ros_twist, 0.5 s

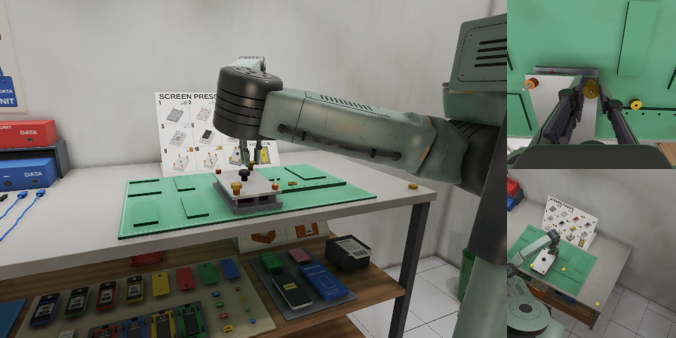R 700 199 85, 0 0 -100, 6 -100 0, 23. Base. Camera -40 462 284, 90 -33 -28, -34 -94 1

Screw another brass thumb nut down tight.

twist: {linear: {x: -0.001, y: 0.000, z: 0.000}, angular: {x: 0.00, y: -0.01, z: -0.24}}
gripper: {position: 0.038}
cmd_vel: {linear: {x: 0.000, y: 0.000}, angular: {z: 0.000}}
